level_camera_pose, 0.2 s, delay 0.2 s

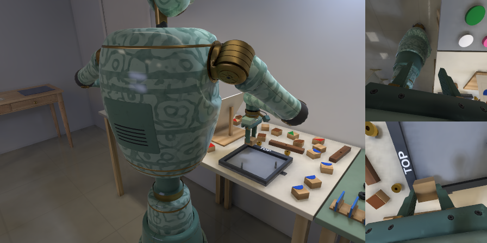R 315 549 1073, 0 100 -1, -72 0 -70, 43. L -191 486 1222, 17 94 -29, 87 0 50, 58. Base. Camera 628, -2 38 92, 100 4 0
R579637518500600499428500430043 L452621555517594471587500550058 B500500500

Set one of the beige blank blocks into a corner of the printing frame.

R579638518500600500428500430033
